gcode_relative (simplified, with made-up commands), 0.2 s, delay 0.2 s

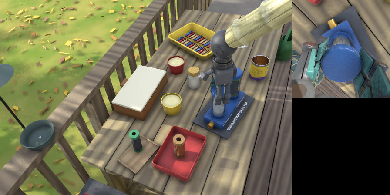R 635 -352 160, 0 0 -100, -6 -100 0, 56. Base. Camera 908 304 889, 0 -70 -71, -98 14 -14

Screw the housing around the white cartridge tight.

G91 G1 X0.3 Y0.2 Z0.1 A-0.2 B0.1 C-4.6 S46.2
